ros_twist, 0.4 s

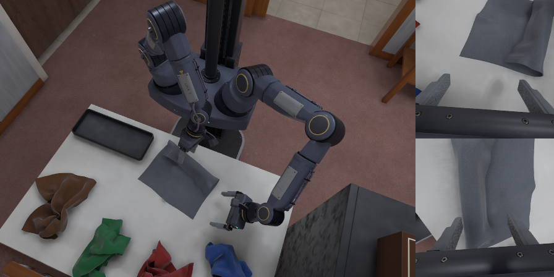R 355 52 883, 36 -10 -93, 89 -24 38, 72. L 499 245 856, 0 -71 -71, -100 0 0, 110. Base. Camera 798 261 1940, -45 -13 -88, -36 93 5

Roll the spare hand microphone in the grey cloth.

right_twist: {linear: {x: -0.005, y: 0.000, z: -0.052}, angular: {x: -0.02, y: -0.08, z: 0.00}}
right_gripper: {position: 0.072}
left_twist: {linear: {x: 0.000, y: 0.000, z: 0.000}, angular: {x: 0.00, y: 0.00, z: 0.00}}
left_gripper: {position: 0.110}
cmd_vel: {linear: {x: 0.000, y: 0.000}, angular: {z: 0.000}}
